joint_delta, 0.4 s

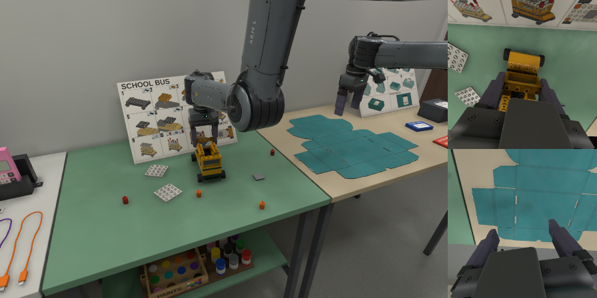R joints -42 8 -9 133 59 -91 -47, 170 -290 965, 0 0 -100, 0 -100 0, 94. L joints 2 2 -8 85 -34 -86 20, 416 167 872, 0 0 -100, -37 -93 0, 63. Torso joints 631. Base. Camera -282 600 1332, 69 -51 -51, -60 -80 0

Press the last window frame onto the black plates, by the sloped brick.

L501502498497502503501490
